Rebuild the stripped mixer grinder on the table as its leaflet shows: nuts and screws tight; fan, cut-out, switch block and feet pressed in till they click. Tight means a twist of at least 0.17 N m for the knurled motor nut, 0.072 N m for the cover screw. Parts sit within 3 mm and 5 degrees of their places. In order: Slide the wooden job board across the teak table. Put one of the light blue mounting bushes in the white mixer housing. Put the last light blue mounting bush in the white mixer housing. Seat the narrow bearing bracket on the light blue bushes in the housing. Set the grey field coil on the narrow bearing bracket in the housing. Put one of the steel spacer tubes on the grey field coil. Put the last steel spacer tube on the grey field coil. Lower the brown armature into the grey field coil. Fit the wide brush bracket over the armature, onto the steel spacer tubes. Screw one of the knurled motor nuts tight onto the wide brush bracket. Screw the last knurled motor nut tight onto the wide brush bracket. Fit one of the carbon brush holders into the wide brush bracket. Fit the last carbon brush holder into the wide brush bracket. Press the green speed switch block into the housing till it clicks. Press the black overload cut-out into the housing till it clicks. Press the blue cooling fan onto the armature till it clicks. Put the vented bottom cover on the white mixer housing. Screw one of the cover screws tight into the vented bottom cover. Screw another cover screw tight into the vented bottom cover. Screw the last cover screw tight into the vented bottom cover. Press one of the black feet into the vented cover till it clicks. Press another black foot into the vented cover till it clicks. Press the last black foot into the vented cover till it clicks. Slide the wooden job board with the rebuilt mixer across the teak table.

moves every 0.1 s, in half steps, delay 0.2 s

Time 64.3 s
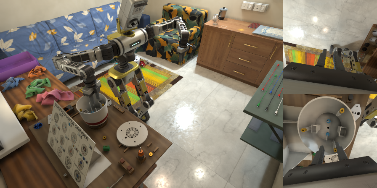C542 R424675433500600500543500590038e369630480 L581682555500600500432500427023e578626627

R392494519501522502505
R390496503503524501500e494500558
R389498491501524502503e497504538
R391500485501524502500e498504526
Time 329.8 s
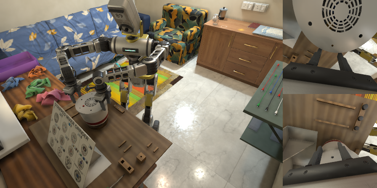C542 R391683444498600500533501594050e362632510 L442682427503600499533500594051e510624447

R507500500 L493500505
L495500503
hold
hold
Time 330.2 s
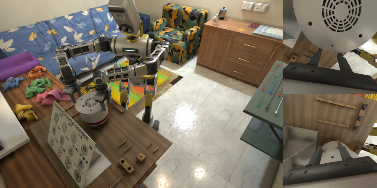C542 R391683444499600499533501594050e361632510 L442682427502600500533500594051e510624447

L494500502
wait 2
L496500501
R503500501 L498500501
R499500503 L503500498
R495500503 L508500497
R491500504 L509500496
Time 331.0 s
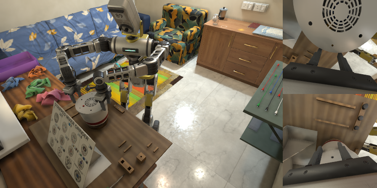C542 R391683444500600499533501594050e361632510 L442682427501600500533500594050e511624447

hold
hold
hold
R498478501 L502478499
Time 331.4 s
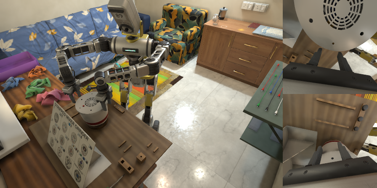C542 R390683445501600499533500595050e361633512 L443682426501600500533500594050e512624446

R502460503500498500497 L506460498500502500500
R525462515500488500500 L530464494500510500500
R550478531500476500500e499484503 L558484489500522500500
R574484544500464500500 L588492483500530500500
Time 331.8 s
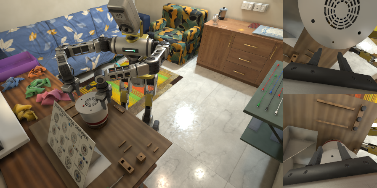C542 R390679445501600499532500595047e361631512 L444678426500600500533500594050e513622446

R587482552500458500494 L603490480500536500500
R593480555501454502500 L609488479500538500500
R597482552503454501496 L607490480502538499500
R601488547502452499500 L594492482502534499500
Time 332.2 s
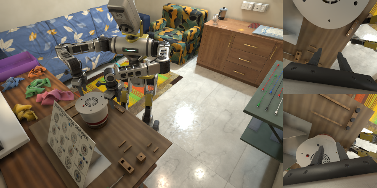C542 R404674454501600499509501600041e361629512 L461675423500600500552500586050e530620443

R602494542502452499497 L576492484500528500500
R600508533500454500500 L555494489500520500500
R598524523500454500500e550498434 L539496493500512500500
R583554511502458499500 L519498496502506499500
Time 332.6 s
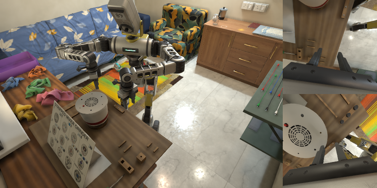C542 R425671464500600500474500597034e365627504 L481673419500600500571500570050e548620444

R564580502502464499500
R546598493502472499500
R533604485499476498497
R525606483499480498500 L500502500
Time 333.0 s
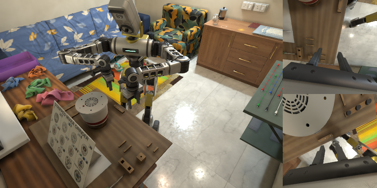C542 R443682467500600500446499584034e375631491 L486672418500600500576500565050e553621445

R523602484500482500500
R520590486500484500500
R514574488497486499500
R507554493497492499500
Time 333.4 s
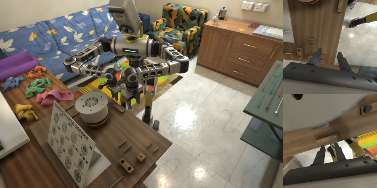C542 R450707464500600501432499573031e383645485 L486673418500600500576500566050e553621445

R503538498500496500500
R502520499
hold
hold
